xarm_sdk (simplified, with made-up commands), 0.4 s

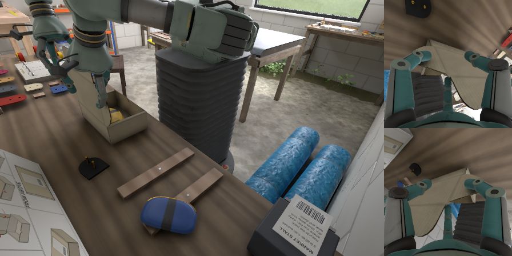R 609 -54 990, 3 36 -93, -82 -53 -23, 73, tips 0 -44 147, 39 22 147, -39 23 147. L 605 140 989, 4 -36 -93, 83 -50 23, 73, tips 0 45 146, 39 -23 147, -38 -22 147. Base. Camera 768 664 1242, -59 -55 -59, -71 70 6
right.set_servo_cartesian([608.8, -54.1, 989.7, -165.9, 16.3, -53.2])
right.set_gripper_position(436)
right.move_thumb(0.0, -44.2, 146.7)
right.move_index(38.5, 22.2, 146.5)
right.move_middle(-38.5, 22.5, 146.6)
left.set_servo_cartesian([605.1, 140.3, 988.6, 166.1, 16.5, 54.9])
left.set_gripper_position(435)
left.move_thumb(0.0, 44.6, 146.3)
left.move_index(38.7, -22.5, 146.7)
left.move_middle(-37.8, -22.0, 146.5)
base.move(0.0, 0.0, 0.0)

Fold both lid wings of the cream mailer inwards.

right.set_servo_cartesian([613.4, -58.8, 987.6, -169.6, 17.0, -68.0])
right.set_gripper_position(437)
right.move_thumb(0.0, -44.5, 146.1)
right.move_index(38.3, 22.6, 146.2)
right.move_middle(-38.5, 22.4, 147.2)
left.set_servo_cartesian([610.8, 142.6, 986.8, 169.5, 17.4, 69.6])
left.set_gripper_position(436)
left.move_index(38.8, -22.0, 146.0)
left.move_middle(-38.2, -22.1, 146.6)
base.move(0.2, 0.1, 0.0)
